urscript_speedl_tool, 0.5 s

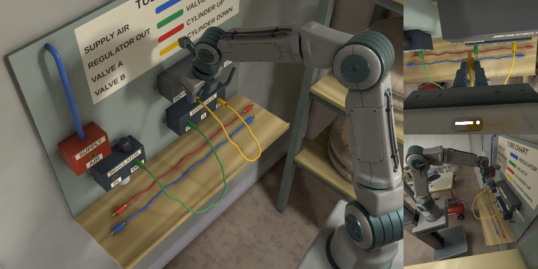R -28 890 927, -22 95 22, 69 -1 72, 14. Base. Camera 1179, -1 75 66, 100 1 0

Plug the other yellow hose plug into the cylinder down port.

speedl(in_tool([0.027, -0.002, 0.008, 0.01, -0.01, 0.00]), a=5)
rq_move(254)
set_base([0.000, 0.000, 0.000])
